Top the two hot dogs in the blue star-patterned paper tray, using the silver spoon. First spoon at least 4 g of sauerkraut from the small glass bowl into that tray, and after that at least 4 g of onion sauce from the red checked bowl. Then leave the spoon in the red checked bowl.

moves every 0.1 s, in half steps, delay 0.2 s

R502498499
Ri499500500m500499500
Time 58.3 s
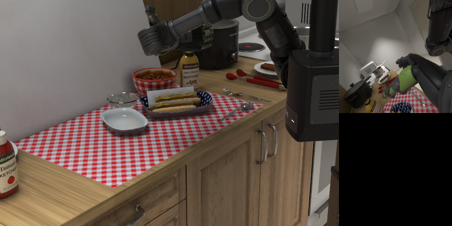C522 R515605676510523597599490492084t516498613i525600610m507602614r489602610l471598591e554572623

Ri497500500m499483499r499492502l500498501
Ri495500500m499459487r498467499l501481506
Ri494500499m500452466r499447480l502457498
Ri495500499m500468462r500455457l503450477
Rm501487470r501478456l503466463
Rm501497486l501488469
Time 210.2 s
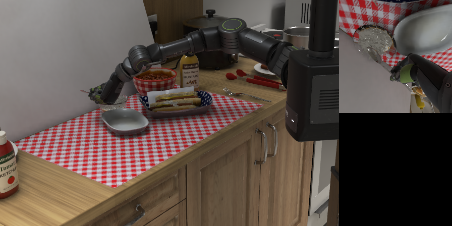C522 R433659695410512541496593463000t516541614i526557612m507557614r488548556l474545552e547612689

R503500500502478509500t500504499r500500502l500500502
R503498500501482507500
R503498500499488506500i499500500
Rr500500501
Rt501504499
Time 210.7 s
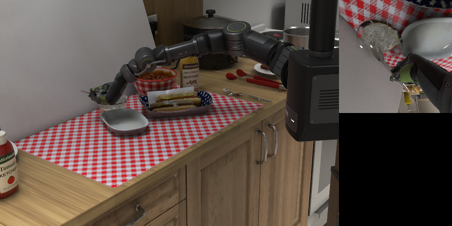C522 R433660695403506524496593464000t516541614i526557611m506557615r488547559l474545554e552615693

hold
Rm500498499
Rt500503499
Rl500500501
hold
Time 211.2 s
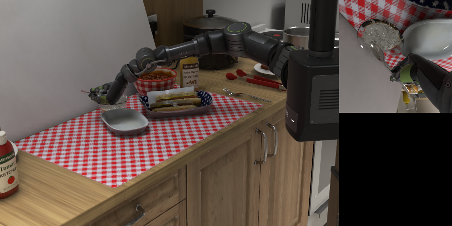C522 R433660695403505523496593463000t516541614i525557612m506557615r488547560l474545555e552616693

hold
hold
hold
hold
hold
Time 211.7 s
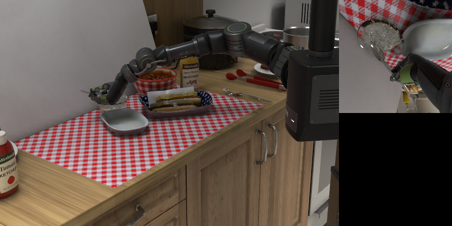C522 R433660695403505523496593463000t516541614i525558612m507557615r488547560l474545555e552616693

hold
hold
hold
hold
hold
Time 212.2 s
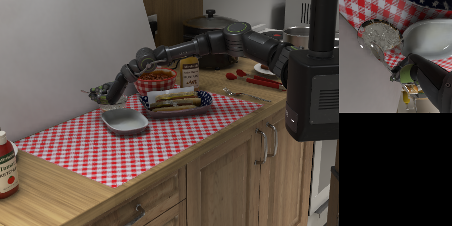C522 R433660695403505523496593463000t516541614i525558612m507557615r488547560l474545555e552616693

hold
hold
hold
hold
hold
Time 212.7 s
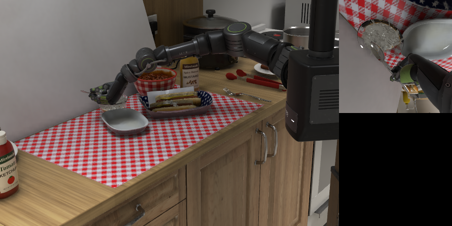C522 R433660695403505523496593463000t516541614i525558612m507557615r488547560l474545555e552616693

hold
hold
hold
hold
hold
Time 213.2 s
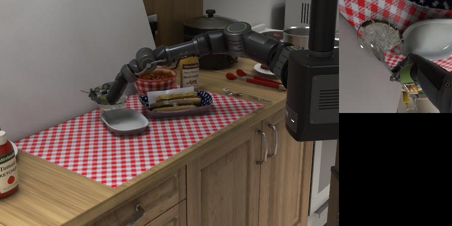C522 R433660695403505523496593463000t516541614i525558612m507557615r488547560l474545555e552616693

hold
hold
hold
hold
hold
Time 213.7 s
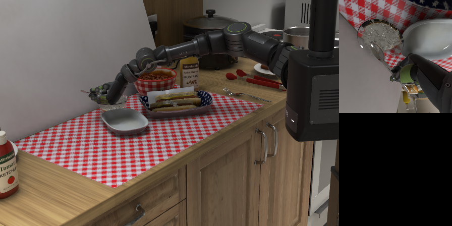C522 R433660695403505523496593463000t516541614i525558612m507557615r488547560l474545555e552616693

hold
hold
hold
hold
hold
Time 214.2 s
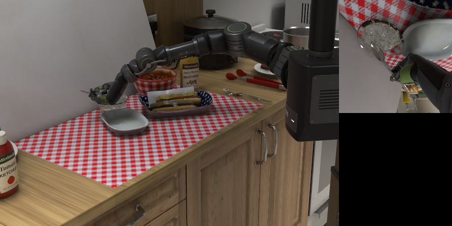C522 R433660695403505523496593463000t516541614i525558612m507557615r488547560l474545555e552616693

hold
hold
hold
hold
hold
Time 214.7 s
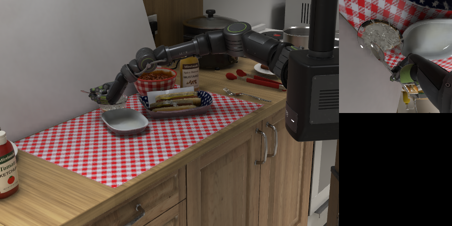C522 R433660695403505523496593463000t516541614i525558612m507557615r488547560l474545555e552616693

hold
hold
hold
hold
hold
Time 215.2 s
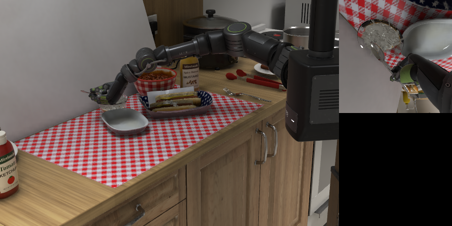C522 R433660695403505523496593463000t516541614i525558612m507557615r488547560l474545555e552616693

hold
hold
hold
hold
hold
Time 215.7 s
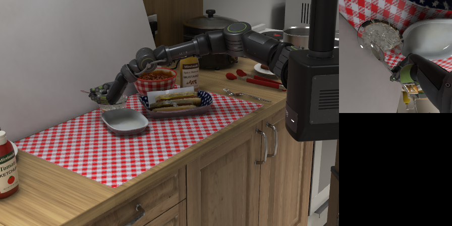C522 R433660695403505523496593463000t516541614i525558612m507557615r488547560l474545555e552616693

hold
hold
hold
hold
hold
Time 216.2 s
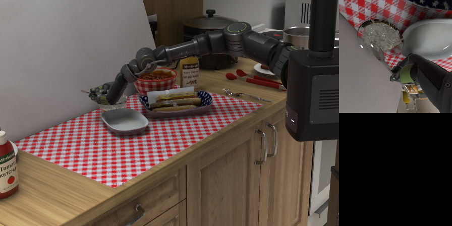C522 R433660695403505523496593463000t516541614i525558612m507557615r488547560l474545555e552616693

hold
hold
hold
R502498496500508497500
R502496496501514494500
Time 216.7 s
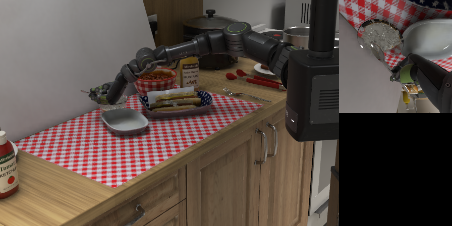C522 R433660695403505523496593463000t516541614i525558612m507557615r488547560l474545555e552616693

hold
hold
R502498499500502500500
hold
hold
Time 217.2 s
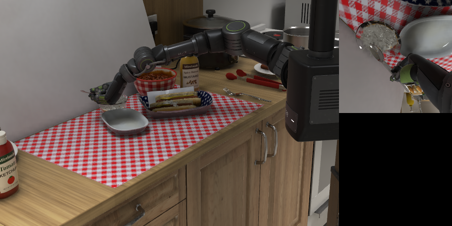C522 R433659695405508529496593464000t516541614i525558612m507557615r488547560l474545555e551615692

hold
hold
hold
R502494499t500511496i500497499m500494497r500499501
R502492499t502521491i499492497m499489494r500499500l500500499
